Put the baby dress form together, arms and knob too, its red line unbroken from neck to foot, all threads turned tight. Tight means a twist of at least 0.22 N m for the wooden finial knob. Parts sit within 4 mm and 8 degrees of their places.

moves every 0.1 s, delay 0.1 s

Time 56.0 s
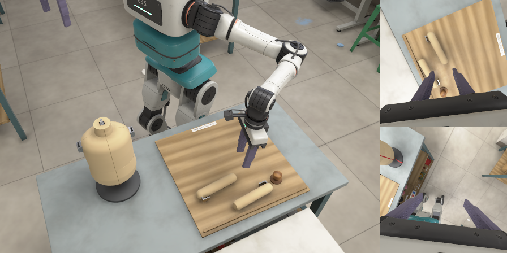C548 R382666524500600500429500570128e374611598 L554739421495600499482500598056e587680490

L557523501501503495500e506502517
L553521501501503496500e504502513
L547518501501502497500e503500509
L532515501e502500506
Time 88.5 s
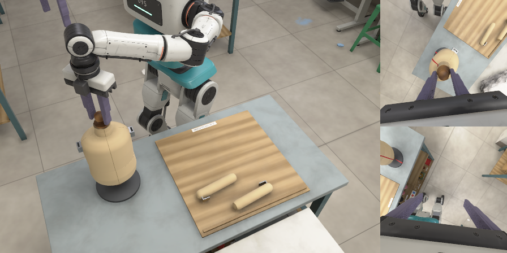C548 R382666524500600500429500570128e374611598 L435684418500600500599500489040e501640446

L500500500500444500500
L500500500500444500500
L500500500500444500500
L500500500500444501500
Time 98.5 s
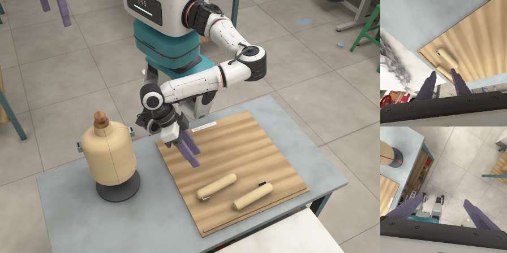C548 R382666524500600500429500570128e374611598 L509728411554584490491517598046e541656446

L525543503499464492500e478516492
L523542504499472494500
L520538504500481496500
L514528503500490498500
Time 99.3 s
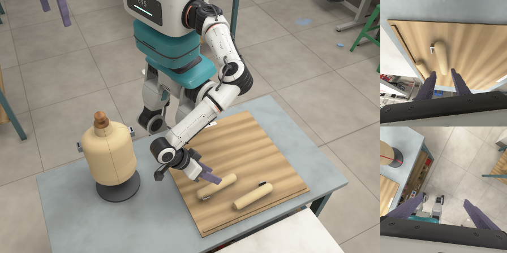C548 R382666524500600500429500570128e374611598 L522751414561577517450521584046e534665443

L499499500500500500500
hold
L500500500
L502504500
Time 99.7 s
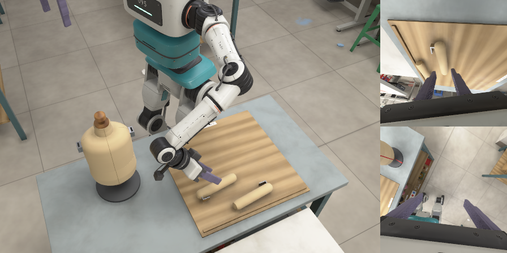C548 R382666524500600500429500570128e374611598 L522751414561577517450521584046e533665443

L504509501
L506514501
L508517500
L508519500
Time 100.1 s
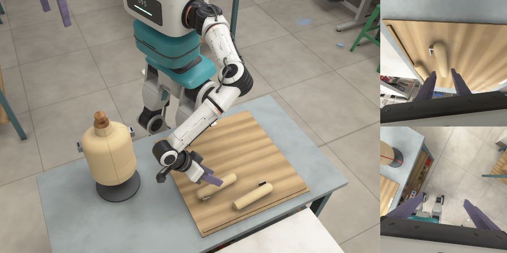C548 R382666524500600500429500570128e374611598 L524757414561577517450521584046e534668443

L507519500500500500500
L506515500
L504510500
L502505500
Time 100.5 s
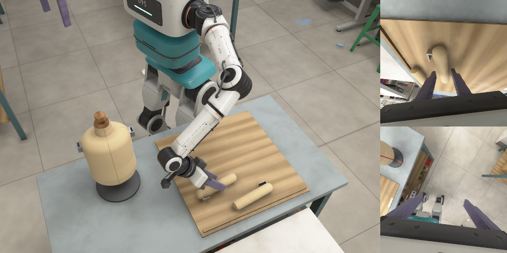C548 R382666524500600500429500570128e374611598 L527763414561577518450521584046e533670443

hold
hold
L500500500500500500460
L500500500500500500460
L500500500500500500460
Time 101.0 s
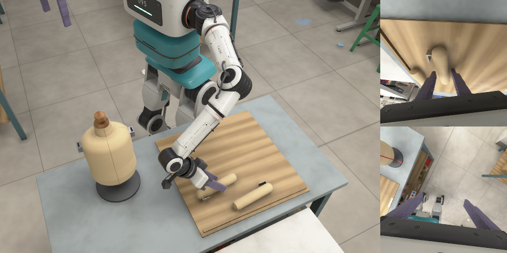C548 R382666524500600500429500570128e374611598 L527764414561577517450521584034e533670443

L500500500500500500466
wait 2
L500497500
L500493500
L500487500
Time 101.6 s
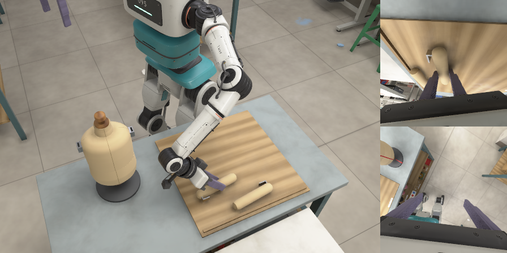C548 R382666524500600500429500570128e374611598 L527763414561577517450521584033e534670443

L500480500
L500478500
L500481500
L500488500
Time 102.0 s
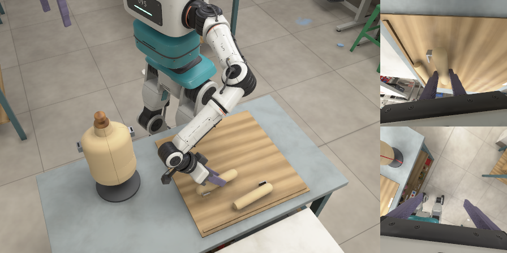C548 R382666524500600500429500570128e374611598 L527755414561577517450521584033e537667444

L500495500
hold
hold
hold
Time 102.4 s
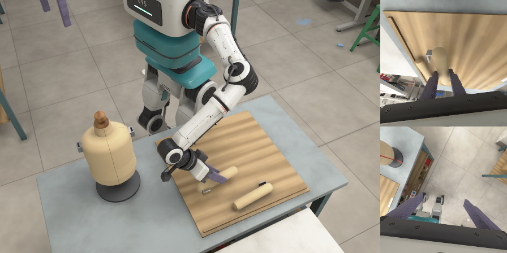C548 R382666524500600500429500570128e374611598 L527753414561577518450521584033e537666444

L493499502501501501500
L484497504503502503500
L474495509509506509500
L466494513516510516500
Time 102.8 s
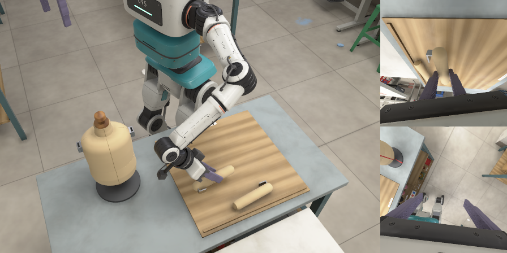C548 R382666524500600500429500570128e374611598 L520751416557580520453512587033e536666444

L463491516520515522500
L463488517522518526500
L464485516521519528500
L465482515519519530500
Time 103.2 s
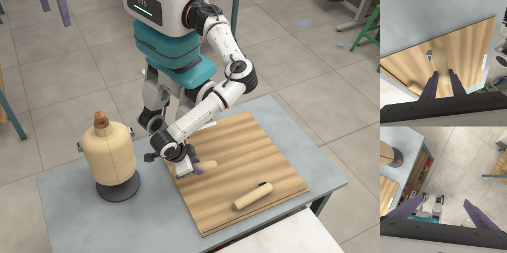C548 R382666524500600500429500570128e374611598 L504746423532588535481470594033e538665444

L465479513517519531500
L466477511516519532500
L466476510514519532500
L467474508511519533500
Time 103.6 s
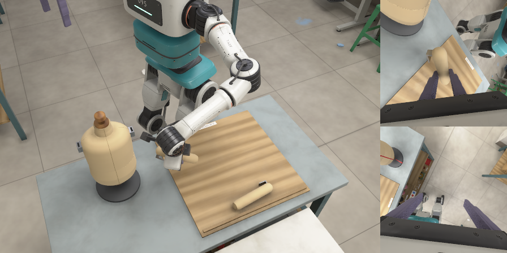C548 R382666524500600500429500570128e374611598 L489736428501586551527451583033e541665445

L467473506509519535500e500500500
L467472505508517536500e497500499
L467471503505516536500
L467472501503514534500
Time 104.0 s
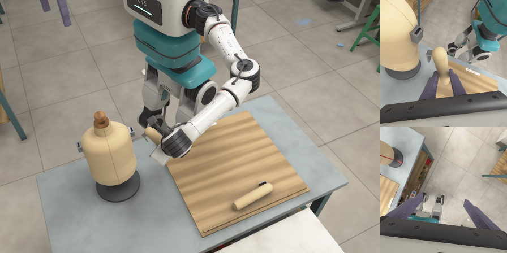C548 R382666524500600500429500570128e374611598 L474724430473573563570470565033e540666445

L470475500502510525500
L474481499501506515500
L482491498500502507500
L490499499
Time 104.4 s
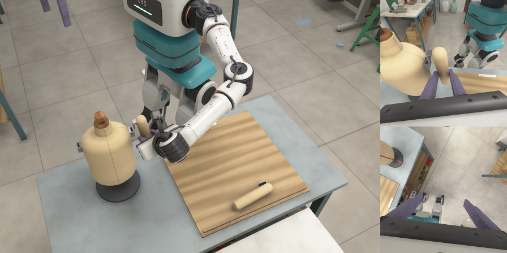C548 R382666524500600500429500570128e374611598 L463716429462563568582489556033e534667443

L496501499500500500500
hold
L500500500500500500500
hold
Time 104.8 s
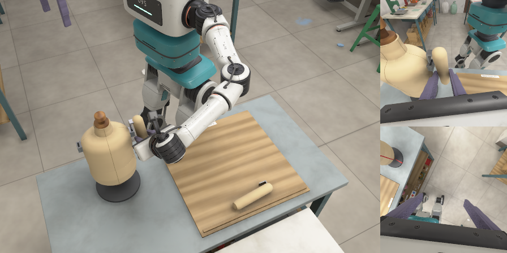C548 R382666524500600500429500570128e374611598 L462716429462563568582490556033e533667443

hold
L501501500
L501503500
L501504500500501500500
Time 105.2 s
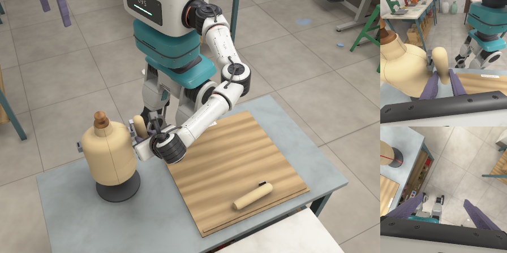C548 R382666524500600500429500570128e374611598 L462716429461563568582490556033e534667443

L501505500
L500506500
L500508500
L500510500
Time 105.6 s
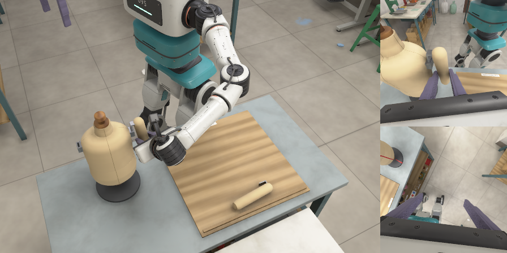C548 R382666524500600500429500570128e374611598 L462719429462563568582490556033e533668443

L500512500
L500510500
L500507500
L500504500
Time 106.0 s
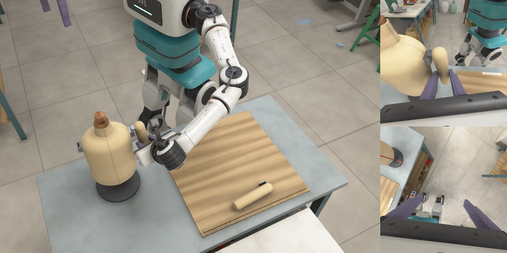C548 R382666524500600500429500570128e374611598 L462724429462563568582490556033e532670443

hold
hold
L500500500500500500514
hold
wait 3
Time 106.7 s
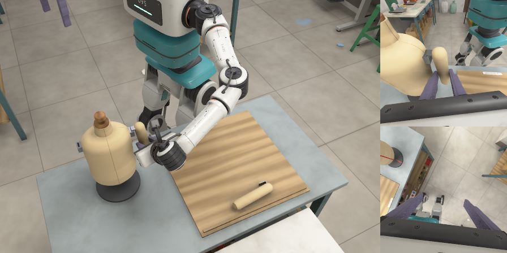C548 R382666524500600500429500570128e374611598 L462724429462563568582490556047e532670443

hold
L502498497
L504493492
L507488488
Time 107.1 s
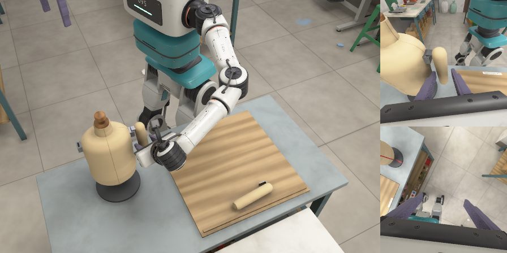C548 R382666524500600500429500570128e374611598 L463722427462563568582490556047e532670443

L511485484
L519488484499496500500
L528495488498491499500
L539502491497482499500
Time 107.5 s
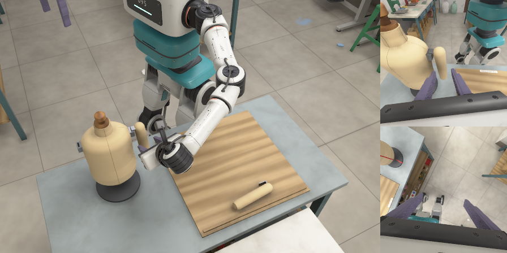C548 R382666524500600500429500570128e374611598 L471718421458564564579490561047e536668444

L546508491496471498500
L551512491496464497500
L554514491495461497500
L556516490495460496500e565491561
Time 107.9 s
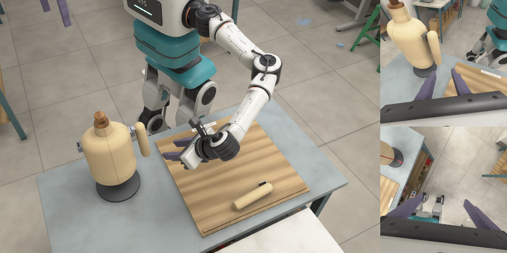C548 R382666524500600500429500570128e374611598 L493723417436570532538493592047e570665462

L558519489496460495500e551493561
L559521487497460494500
L559523487498460494500
L559525487499464494500
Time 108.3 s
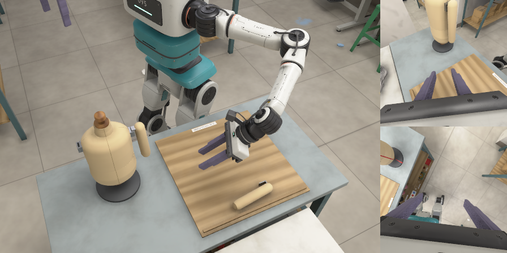C548 R382666524500600500429500570128e374611598 L519732412436576487477497597047e588660488

L558526486499471495500
L556527485499481497500
L553528484500492498500e501514500
L545525484e499521492
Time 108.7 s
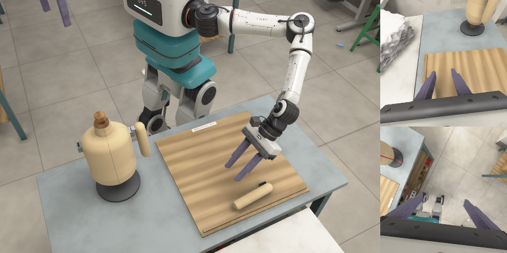C548 R382666525500600500429500570128e374611598 L544744406446578469449500586047e590661495

L534517486e497515489
L523510491
L512509496
L505507498
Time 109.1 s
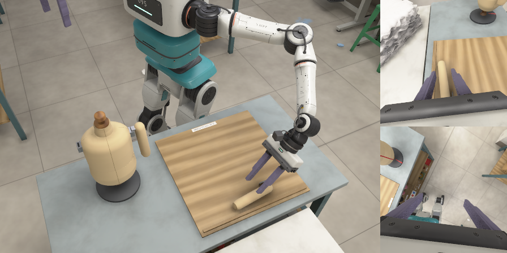C548 R382666524500600500429500570128e374611598 L554749402446579469449500586047e589666491

hold
hold
hold
L499504500
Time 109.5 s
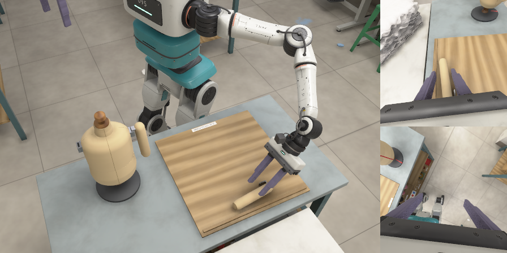C548 R382666524500600500429500570128e374611598 L555751402447579469449500586047e589666491

L498509499500499500500
L496515498
L494519497
L494520496
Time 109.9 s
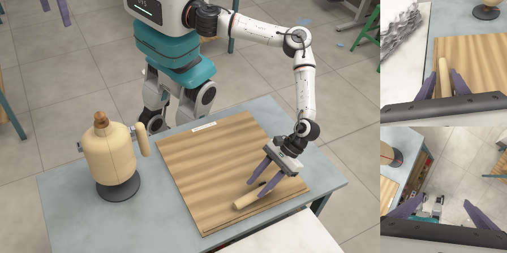C548 R382666524500600500429500570128e374611598 L553757401447579469449500586047e588668488

L495519496
L496514497
L497509498
L499505500
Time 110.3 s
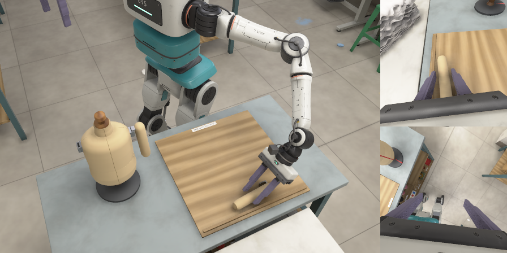C548 R382666524500600500429500570128e374611598 L551763400447579469449500586047e586671485

hold
hold
L500500500500500499460
L500500500500500499460
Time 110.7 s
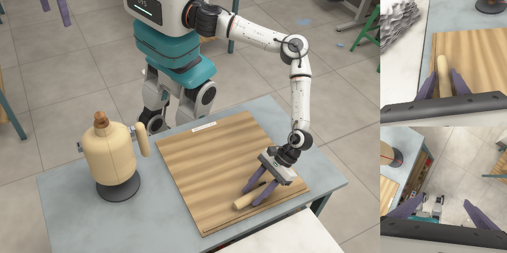C548 R382666524500600500429500570128e374611598 L551764400447579468449500586047e586670485

L500500500500500500460
L500500500500500500460
L500500500500500500490
L500500500500500500490
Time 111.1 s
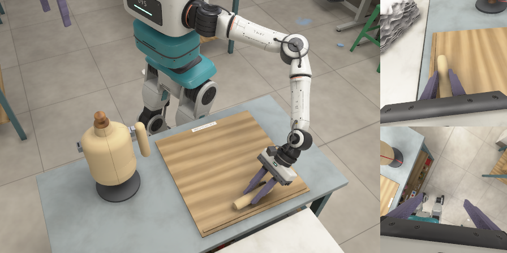C548 R382666524500600500429500570128e374611598 L551764400448579469448500586031e586670485

L500499500500500500490
L500496500
L500491500
L500483500
L500478500
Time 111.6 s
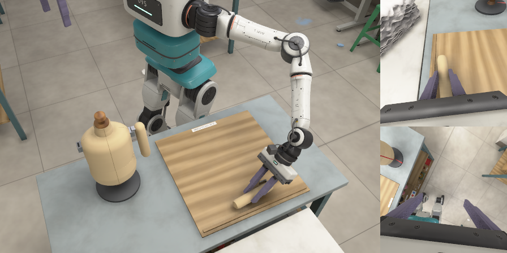C548 R382666524500600500429500570128e374611598 L551758400448579468448500586031e587668486

L500479501
L499484500
L499491500
L500497500
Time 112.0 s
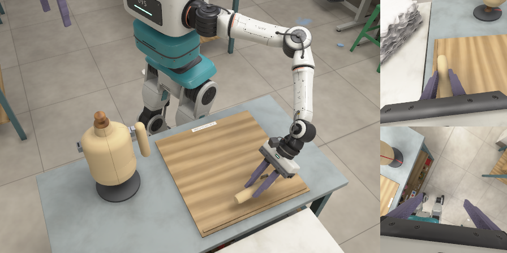C548 R382666524500600500429500570128e374611598 L551753400448579469448500586031e588665488

hold
hold
L496494499
L490486499
L481476499e502493506
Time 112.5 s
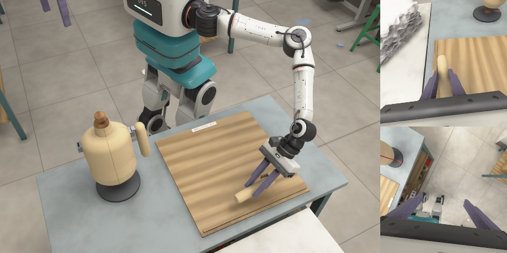C548 R382666524500600500429500570128e374611598 L550751399448579468449500586031e588664489

L471467497e501491504
L463461496500500501500e499486499
L458460496e497485495
L454460495e496488493
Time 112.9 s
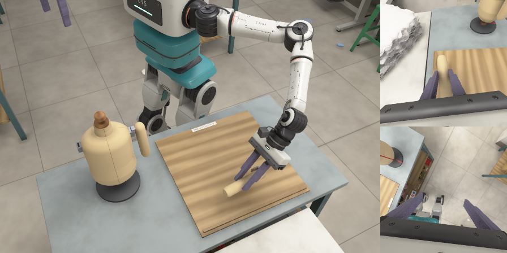C548 R382666524500600500429500570128e374611598 L536736398448579468448500586031e588658489

L452461495e494493488
L452463495
L451465496499500500500
L449467495497502498500
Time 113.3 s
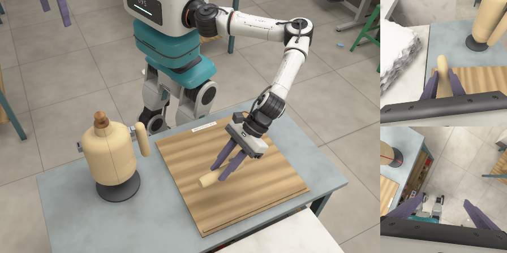C548 R382666524500600500429500570128e374611598 L513717396448579468448501586031e584656482

L449469495495505495500
L449470495491508490500
L449472495487511486500
L449474494485513483500
